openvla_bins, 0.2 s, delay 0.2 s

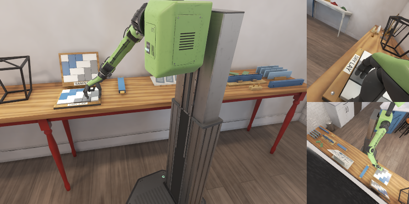R -400 -37 1206, -7 95 31, -95 3 -31, 58, tips 15 9 124, 24 82 125, 6 82 125, -10 40 66. Base. Camera 628, 2 -86 -51

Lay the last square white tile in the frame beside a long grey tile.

128 127 128 128 128 128 147 128 126 128 128 128 128 128 128 128 128 128 128 128 128 128
